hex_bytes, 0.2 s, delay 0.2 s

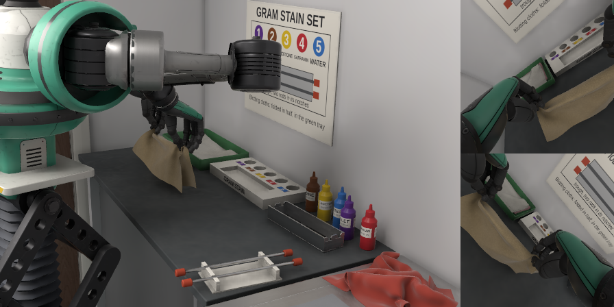R -114 442 1422, 2 100 1, 69 -2 72, 0, tips 18 49 120, 24 60 125, 4 53 124, -12 52 122, -27 54 109. L -201 443 1591, 1 100 0, -86 1 -51, 0, tips 14 -56 118, 23 -51 123, 3 -58 126, -13 -52 122, -28 -54 110. Base. Camera 1422, 0 31 95, 100 -1 0

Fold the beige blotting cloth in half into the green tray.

8F283B7F08008007F2FFF8008008008008008008008008008008008008008008007088098098007FF7D6FEE800800800800800800800800800800800800800800800800800800
